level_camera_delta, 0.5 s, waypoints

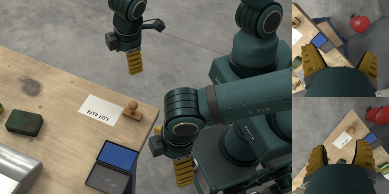R -20 701 604, 0 100 0, 45 0 -89, 66. L 89 692 309, 0 100 0, 36 0 -93, 87. Camera 912, 4 83 56, 100 -4 0

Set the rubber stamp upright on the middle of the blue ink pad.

R519617444500482500499 L500500500500500500501
